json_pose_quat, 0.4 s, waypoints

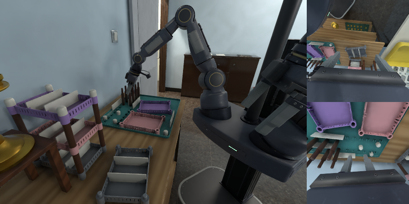R 408 -539 931, 30 -19 -94, 55 84 0, 36. L 337 157 1104, 29 -29 -91, 71 70 0, 110. Base. Camera 683 299 1273, -43 -79 -43, -88 48 0
{"right": {"position": [0.408, -0.539, 0.931], "rotation": [0.173, 0.282, 0.942, -0.049], "gripper": 0.036}, "left": {"position": [0.337, 0.157, 1.104], "rotation": [0.193, 0.377, 0.902, -0.082], "gripper": 0.110}, "base": [0.000, 0.000, 0.000]}

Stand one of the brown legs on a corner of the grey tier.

{"right": {"position": [0.368, -0.650, 0.927], "rotation": [0.181, 0.282, 0.941, -0.055]}, "left": {"position": [0.336, 0.156, 1.104]}}
